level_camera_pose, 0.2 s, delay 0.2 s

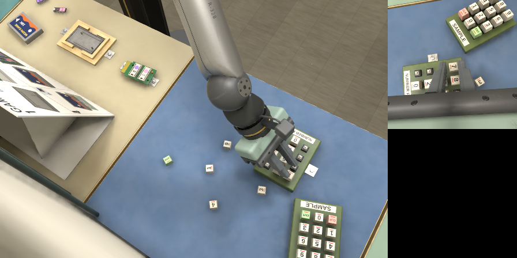R 108 746 251, 49 79 -38, -61 0 -79, 19. Base. Camera 822, -10 90 42, 99 11 0
R527686313549579462439500421019 B500500500

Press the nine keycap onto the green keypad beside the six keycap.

R517686322527582449412500452019
